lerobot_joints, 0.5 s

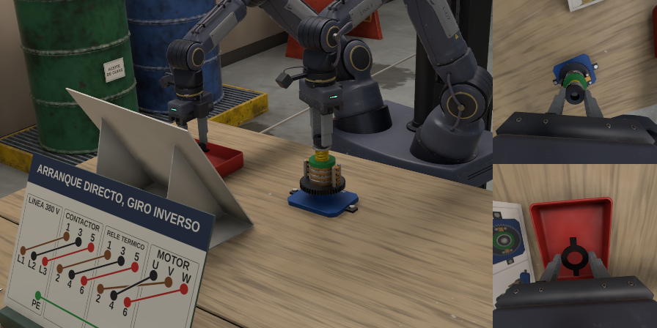R joints 2 42 10 73 -28 70 -87, 568 -213 68, 0 0 -100, -97 -23 0, 53. L joints -61 42 -69 90 19 73 159, 467 137 156, 0 0 -100, -25 -97 0, 35. Torso joints 474. Base. Camera 1456 1233 759, -53 -74 -41, -79 60 -6
{"right_j1.pos": 1.8, "right_j2.pos": 41.9, "right_j3.pos": 9.5, "right_j4.pos": 73.1, "right_j5.pos": -28.2, "right_j6.pos": 70.0, "right_j7.pos": -86.8, "right_grip.pos": 48, "left_j1.pos": -61.4, "left_j2.pos": 42.0, "left_j3.pos": -69.2, "left_j4.pos": 89.5, "left_j5.pos": 19.4, "left_j6.pos": 73.1, "left_j7.pos": 158.6, "left_grip.pos": 31, "t1.pos": 474.4, "forward.pos": 0.0, "left.pos": 0.0, "turn_left.pos": 0.0}

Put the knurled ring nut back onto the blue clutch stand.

{"right_j1.pos": 1.7, "right_j2.pos": 41.9, "right_j3.pos": 9.5, "right_j4.pos": 73.0, "right_j5.pos": -28.2, "right_j6.pos": 70.1, "right_j7.pos": -86.8, "right_grip.pos": 40, "left_j1.pos": -53.2, "left_j2.pos": 33.1, "left_j3.pos": -51.4, "left_j4.pos": 89.7, "left_j5.pos": 5.5, "left_j6.pos": 70.4, "left_j7.pos": 102.9, "left_grip.pos": 22, "t1.pos": 474.1, "forward.pos": 0.0, "left.pos": -0.1, "turn_left.pos": 0.0}
